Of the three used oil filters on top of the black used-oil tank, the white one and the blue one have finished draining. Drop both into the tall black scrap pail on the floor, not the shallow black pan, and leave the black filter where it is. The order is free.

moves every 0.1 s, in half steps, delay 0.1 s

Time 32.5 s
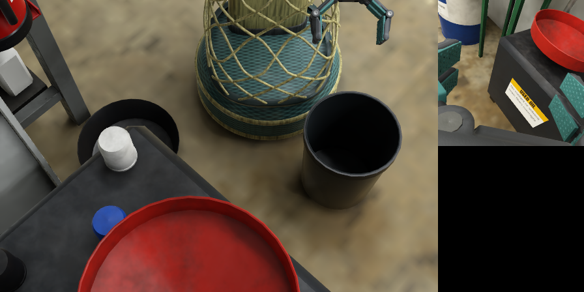C563 R557724417496544410400500504112e473621437

hold
R500502500
R500508500e500508500
R500516500e500516500
R500522500e500524500
R500530500e500530500
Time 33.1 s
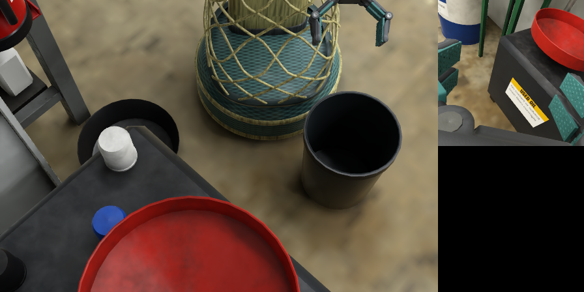C563 R557726417496544410400500504112e473622437

R500538500e500538500
R502544500e502544498
R502548500e504546497
R500548502e504546497
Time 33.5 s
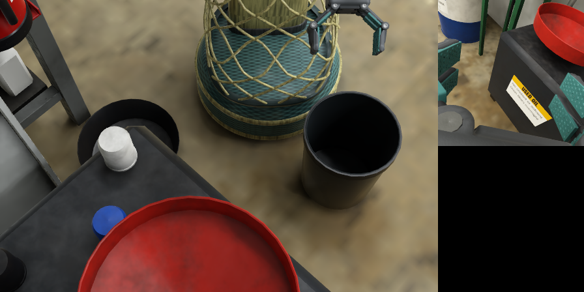C563 R557736417496544410400500504112e473633437

R500542502e500544500
R500540500e500542500
R500538500e498540500
R500540500e500540500
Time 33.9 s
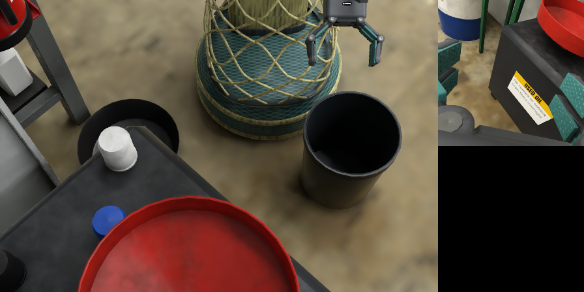C563 R557745417496544410400500504112e473642436

R500538500e500538502
R500540500e500540500
R500540500e500540500
R500540500e500540500
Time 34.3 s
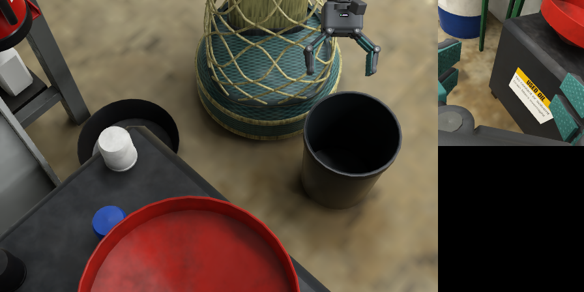C563 R557754417496544410400500504112e474651436

R500538500e500538502
R500540502e500542500
R500540502e500542500
R502540500e500540500
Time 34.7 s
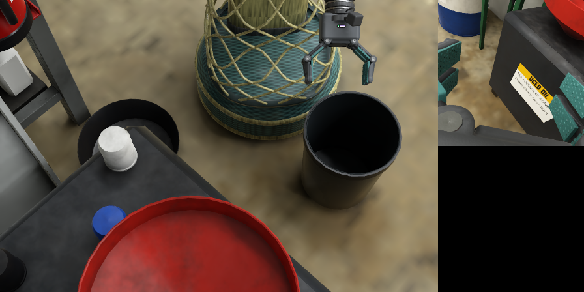C563 R557763417496544410400500504112e474660437

R502540500e500542500
R500540500e500542500
R500540500e498540500
R500540500e500540500
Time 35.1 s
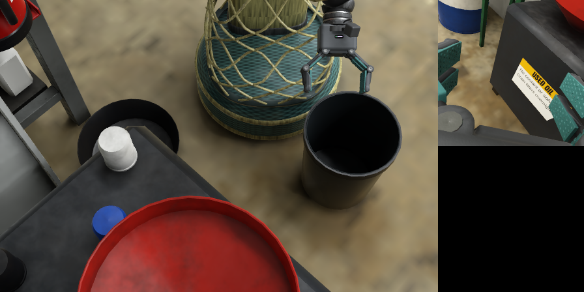C563 R557770417496544410400500504112e474667437

R500540500e500540500
R500540500e500540500
R500538500e500540500
R500540500e500540500
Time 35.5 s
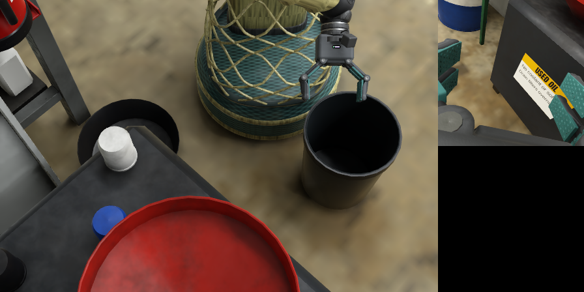C563 R557780417496544410400500504112e473677436

R500540500e500540500
R500540502e500540500
R500538502e500540500
R500540500e500540500
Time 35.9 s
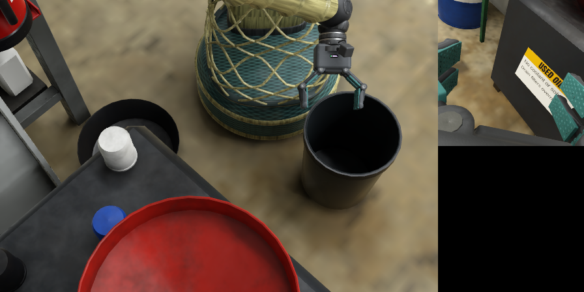C563 R557789417496544410400500504112e474686436

R500538500e500538502
R500538500e500540502
R502540500e500542500
R500538500e498540500
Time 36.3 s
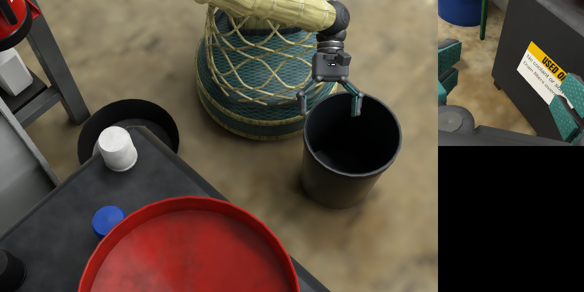C563 R557797417496544410400500504112e473695437

R500532500e497534504
R500522500e497526504
R500514500e498516502
R500506500e500506500
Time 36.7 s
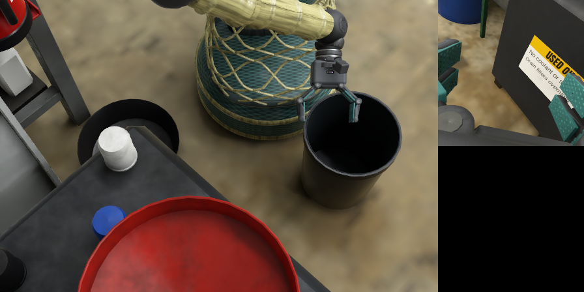C563 R557804417496544410400500504112e473700437

hold
hold
R492510487
R482518472
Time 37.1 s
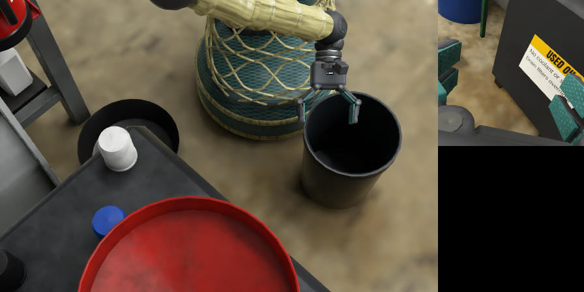C563 R556805416496544410400500504112e472701437

R468526454500502500500
R454530442
R437522436502502500500
R423508438502504500500
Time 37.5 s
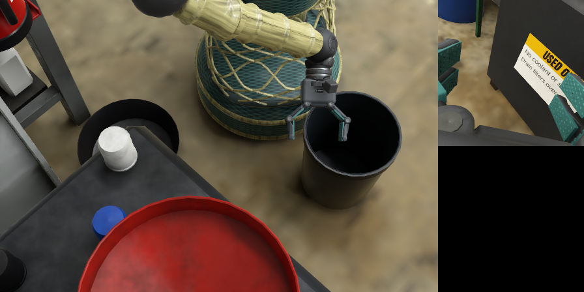C563 R547810404495545411400499505112e462704436

R415484451502506498500e411482526
R413466467502506498500
R413448483502508500500
R415440495504508499500
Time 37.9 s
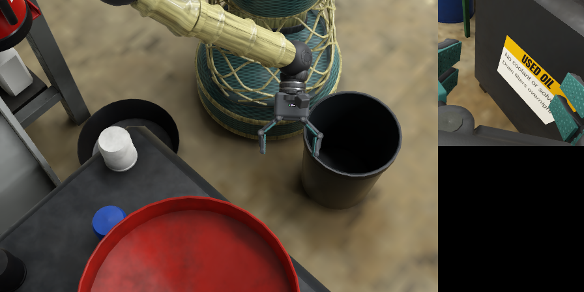C563 R528804396491546411401500510112e441699444

R422432506504510499500
R423426512504512499500
R428426518504514499500
R428426520504516497500e431456576
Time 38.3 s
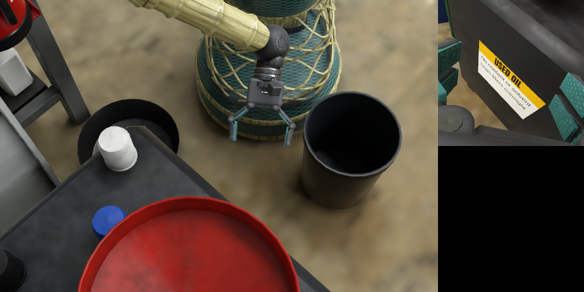C563 R511788398485549414402501518112e423690459

R428426524504516497500
R431426525506518499500
R429426528506520499500
R429428526506522499500
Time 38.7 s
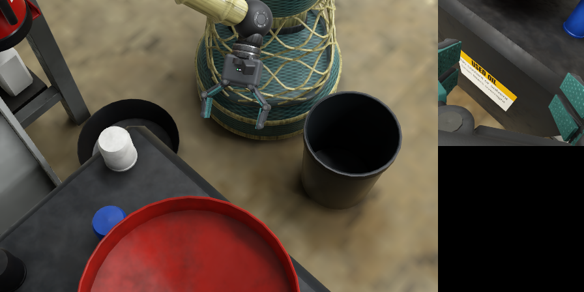C563 R495773404475552418405502530112e408682476

R425428526506524497500
R423432526508524497500
R421436525508526499500
R414442521508526499500
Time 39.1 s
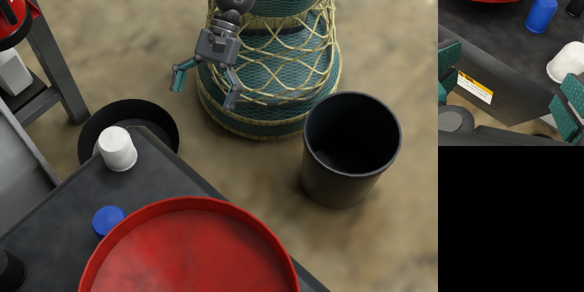C563 R478758410464557426411502546112e396680493

R407456516508526497500
R402474509508526497500
R404502492508524499500
R412528477508522499500
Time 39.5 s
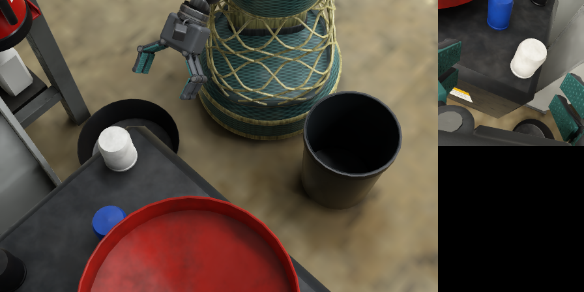C563 R458752411453562437420502560112e384685505

R430544471504518499500
R450550470502512502500e485532480
R469544476e489526481
R479532481
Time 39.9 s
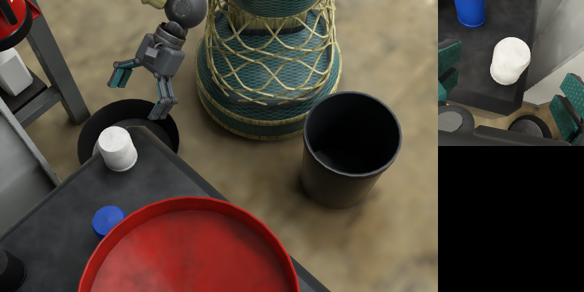C563 R446762405448564443426500567112e380692503

R491516491
hold
hold
hold
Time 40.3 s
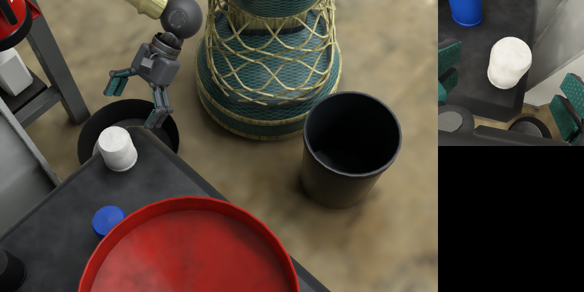C563 R445764404448563443426500567112e379693502

hold
hold
R502498500
hold
hold
R502500500
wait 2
R493510493
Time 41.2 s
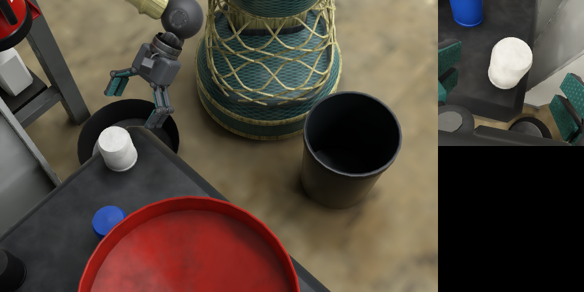C563 R445764404448563443426500567112e380693502

R486524486
R477540477
R472548469498498500500
R470550468
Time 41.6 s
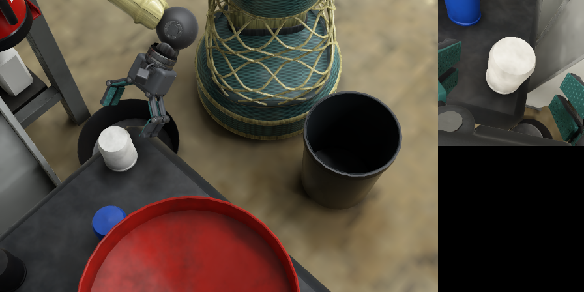C563 R440772399448563443426500567112e378697499

R472548471
R477542475
R481534478
R486526484
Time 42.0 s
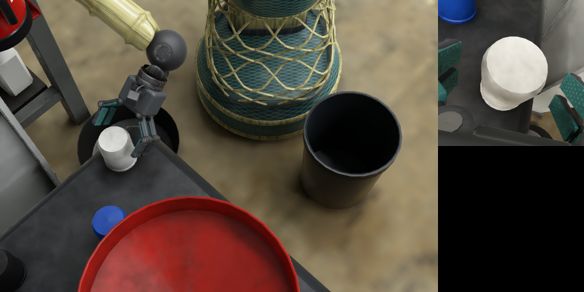C563 R435781393448563442426500567112e376702496

R491520489
R495510495500500502500
hold
hold
